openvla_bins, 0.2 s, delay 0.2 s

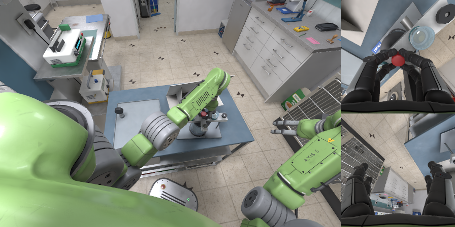R 504 80 522, 30 22 93, -89 -27 36, 126, tips 18 -74 147, 18 74 147, -18 74 147, -18 -74 147. L 186 2 732, 0 54 84, 72 59 -38, 3, tips 19 9 146, 18 -10 146, -18 -11 146, -18 12 146. Base. Head 23 57. Camera 825, 0 -54 -84

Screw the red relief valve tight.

128 128 128 128 128 128 255 128 128 128 128 128 128 128 128 128 128 128 128 128 128 129 128 128 128 43 128 135 129 128 120 130 128 121 130 128 134 129 128 128 128 128 128
